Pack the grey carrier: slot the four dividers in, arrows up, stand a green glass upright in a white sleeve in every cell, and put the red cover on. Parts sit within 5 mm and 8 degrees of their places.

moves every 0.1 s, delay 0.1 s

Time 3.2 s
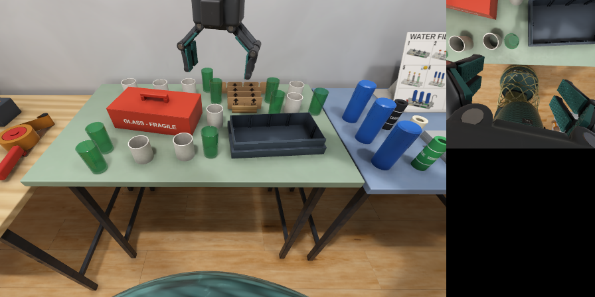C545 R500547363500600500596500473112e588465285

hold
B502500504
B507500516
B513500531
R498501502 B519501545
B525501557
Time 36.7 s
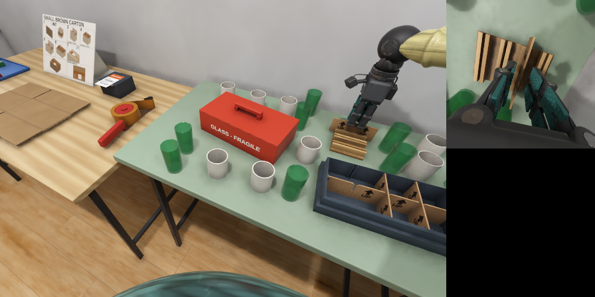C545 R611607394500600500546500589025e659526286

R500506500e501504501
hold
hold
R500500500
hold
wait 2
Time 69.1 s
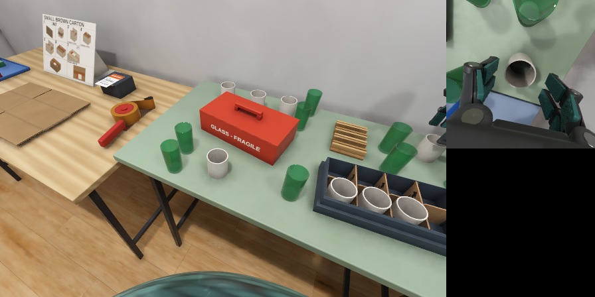C545 R662601371500600500540500592079e676538252

R499512499
hold
R499498500
R499497500e501503500
hold
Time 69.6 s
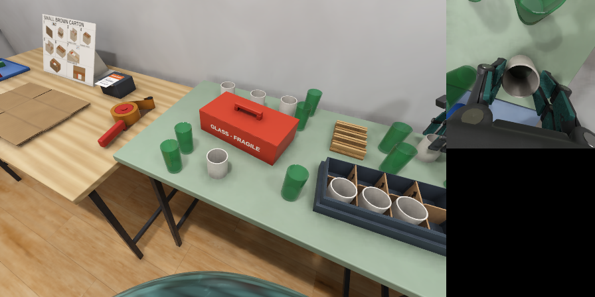C545 R662605371500600500540500592058e677539252

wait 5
R499499500
hold
hold
hold
R497485497
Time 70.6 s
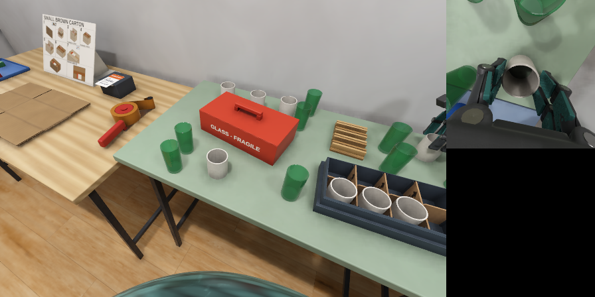C545 R662605371500600500540500592058e677540252

R494470492
R489461483
R484460475e502494480
R482461472e503497478
R481464471
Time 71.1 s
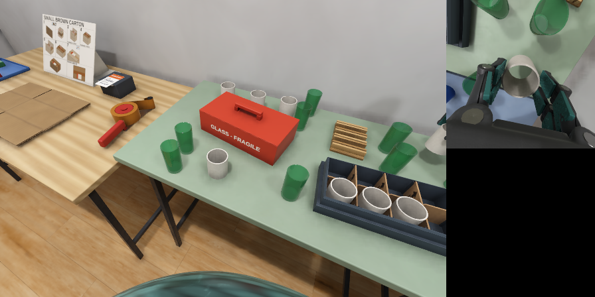C544 R656586361500600500540499592058e677536243

R478473467
R475483463
R474491459
R473494457e506515472
R472495456
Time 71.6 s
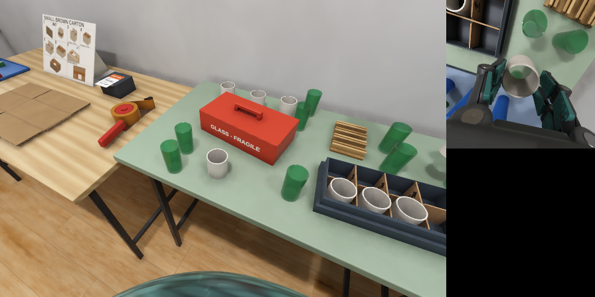C545 R642576341501600501540499592058e680539228

R472495456
R471495456
R471495456
R473500459
R476506463
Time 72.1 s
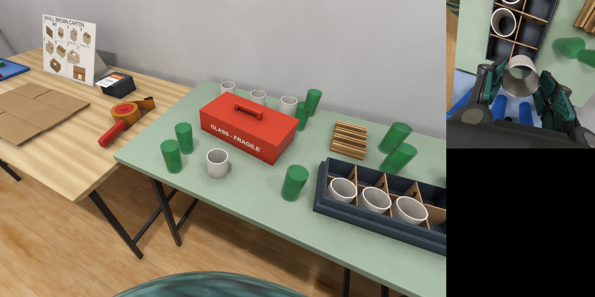C544 R627574318501600501540499592058e681547214

R482517471
R487526480
R493525490
R497518497
R499509500
